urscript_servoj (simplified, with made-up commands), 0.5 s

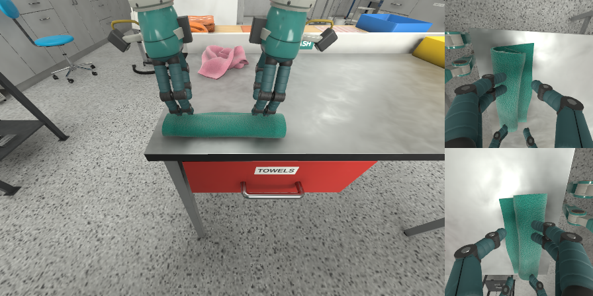R joints 107 40 -114 92 108 -49 -118, 478 -78 862, 3 10 -99, -100 -1 -3, 40, tips 0 -29 145, 12 28 147, -12 28 147. L joints 106 41 -112 91 108 -49 -118, 479 77 863, 2 -11 -99, 100 0 2, 40, tips 0 29 145, 12 -28 146, -12 -28 146. Torso joints 483. Base. Head 0 48. Camera 187 0 1036, 67 0 -74, 0 -100 0
right: servoj([1.8677, 0.7048, -1.9855, 1.5989, 1.8821, -0.8499, -2.0515])
right: rq_move(173)
right: set_thumb([0.000, -0.029, 0.145])
right: set_index([0.012, 0.028, 0.147])
right: set_middle([-0.012, 0.028, 0.147])
left: servoj([1.8440, 0.7176, -1.9550, 1.5905, 1.8823, -0.8638, -2.0612])
left: rq_move(174)
left: set_thumb([0.000, 0.029, 0.145])
left: set_index([0.012, -0.028, 0.146])
left: set_middle([-0.012, -0.028, 0.146])
set_torso([0.483])
set_base([0.000, 0.000, 0.0000])
set_head([0.0003, 0.8361])

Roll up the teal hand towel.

right: servoj([1.8967, 0.7166, -2.0012, 1.6378, 1.8553, -0.8280, -2.0123])
right: rq_move(174)
right: set_thumb([0.000, -0.030, 0.145])
left: servoj([1.8676, 0.7317, -1.9643, 1.6296, 1.8500, -0.8462, -2.0208])
left: rq_move(173)
left: set_thumb([0.000, 0.030, 0.145])
left: set_index([0.012, -0.029, 0.146])
set_head([-0.0012, 0.8357])
